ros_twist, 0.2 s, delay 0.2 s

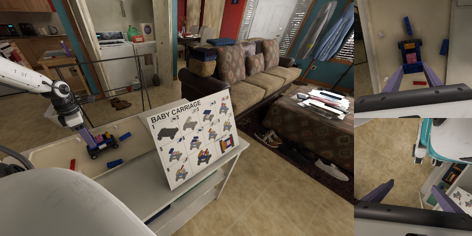R 242 -186 285, 0 0 -100, 0 100 0, 128. L 241 611 84, 4 -1 -100, -27 -96 0, 62. Base. Head 35 38. Camera 140 48 531, 65 45 -61, 57 -82 0

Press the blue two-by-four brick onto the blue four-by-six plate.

right_twist: {linear: {x: 0.000, y: 0.000, z: 0.000}, angular: {x: 0.00, y: 0.00, z: 0.00}}
right_gripper: {position: 0.128}
left_twist: {linear: {x: -0.002, y: -0.002, z: 0.000}, angular: {x: -0.01, y: -0.08, z: 0.00}}
left_gripper: {position: 0.052}
cmd_vel: {linear: {x: 0.000, y: 0.000}, angular: {z: 0.00}}
head: {pan: 0.00, tilt: 0.00}
